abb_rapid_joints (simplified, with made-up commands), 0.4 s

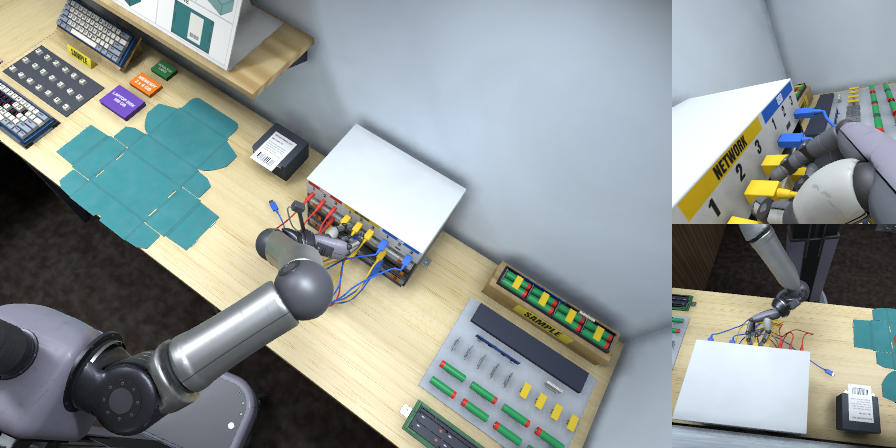R joints 114 40 25 107 35 88 38, 546 -345 189, 87 -29 -40, -31 -95 2, 8, tips 13 25 104, 13 55 105, 5 36 62, -8 33 58. Torso joints 834. Base. Camera 81 -424 1130, 44 12 -89, 36 -93 5
MoveAbsJ [113.6,40.2,25.1,107.1,34.6,88.2,38.1], v10, fine, tool0;
g_MoveTo 7.6;
Set_thumb [13.0,25.2,103.9];
Set_index [13.0,54.8,105.2];
Set_middle [5.3,36.2,61.9];
Set_ring [-8.3,33.3,57.7];
Set_torso [834.5];
Set_base [0.0,0.0,0.0];

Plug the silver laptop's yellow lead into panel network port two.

MoveAbsJ [118.3,42.1,24.2,111.8,35.1,90.0,36.8], v50, fine, tool0;
g_MoveTo 18.5;
Set_thumb [13.6,17.1,105.0];
Set_index [12.3,59.1,105.9];
Set_middle [4.7,36.2,62.3];
Set_ring [-8.3,33.9,57.3];
Set_base [0.1,0.0,0.0];
